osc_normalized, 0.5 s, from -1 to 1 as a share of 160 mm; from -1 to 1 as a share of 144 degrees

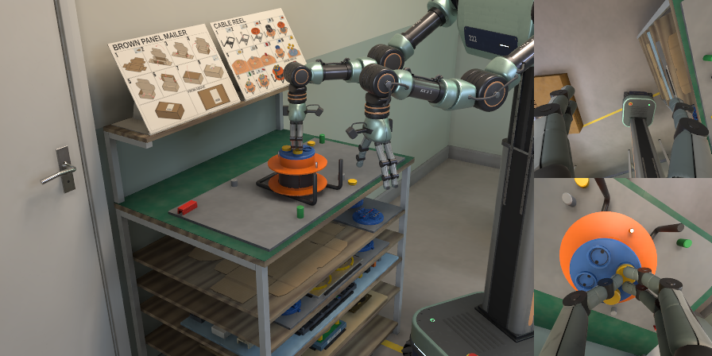R 654 -240 183, 1 0 -100, 50 87 1, 0, tips 0 -9 144, 12 8 145, -12 6 145. L 656 238 270, 0 0 -100, 0 -100 0, 126, tips 0 75 145, 12 -74 147, -12 -74 147. Base. Camera 1386 1413 853, -32 -86 -40, -93 37 -4

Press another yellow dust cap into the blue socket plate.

[-0.004, 0.004, -0.063, 0.000, 0.000, 0.000, 1.00, 0.000, 0.016, -0.008, 0.000, -0.016, -0.003, 0.000, -0.012, 0.001, -0.002, 0.004, -0.001, 0.000, 0.000, 0.000, -1.00, 0.000, 0.000, 0.000, 0.000, 0.000, 0.000, 0.000, 0.000, 0.000, 0.000, 0.000, 0.000]
